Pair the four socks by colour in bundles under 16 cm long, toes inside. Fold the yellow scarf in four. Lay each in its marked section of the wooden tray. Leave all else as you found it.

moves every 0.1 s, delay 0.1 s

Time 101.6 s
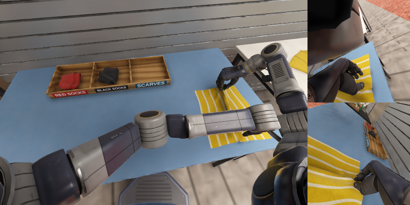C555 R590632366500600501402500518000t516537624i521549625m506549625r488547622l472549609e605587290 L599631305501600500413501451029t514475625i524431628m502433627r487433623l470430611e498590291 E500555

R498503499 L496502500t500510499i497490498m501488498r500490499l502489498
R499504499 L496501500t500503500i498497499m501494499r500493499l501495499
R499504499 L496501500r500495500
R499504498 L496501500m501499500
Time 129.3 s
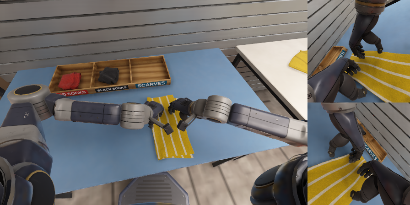C555 R526633324500600500443500582054t515512625i521581626m504582626r487582622l472583609e617581277 L502633320499600499453499412054t515488624i521418625m504419625r488419622l472416609e411581307 E500555

hold
R500500499
R500506499 L500505500
R501512499 L500513500
R501515499 L501516500
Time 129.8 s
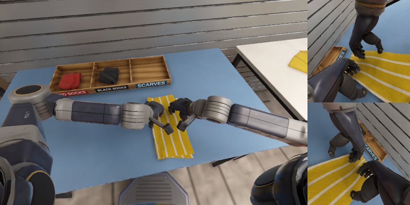C555 R527634324500600501443499582054t515512625i521581626m504582626r487582622l472583609e617582277 L502634320499600500452500412054t515488624i521418625m504419625r488419622l472416609e411581307 E500555

R501515500 L501516500500500499500
R501512500499501500500 L501513499e500505498
R501509499 L500509499
R500505499 L500504500
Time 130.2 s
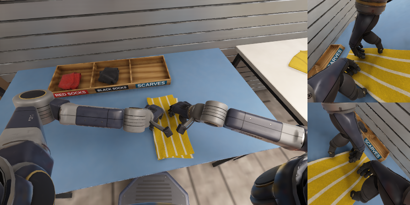C555 R527640324500600500443500582054t515512625i521581626m504582626r487582622l472583609e616585275 L503640320500600499453499412054t515487624i521418625m504419625r488419622l472416609e411585306 E500555

Rt500501500
L500502499m500498501
hold
Rt500503500i500498500m500497500r500497500l500497500 Lt500497500i499503501m500501501r500502500l500501500
Rt500505500i500495500m500495500r500495500l500494500 Lt500495500i500505501m500504501r500505500l500504500
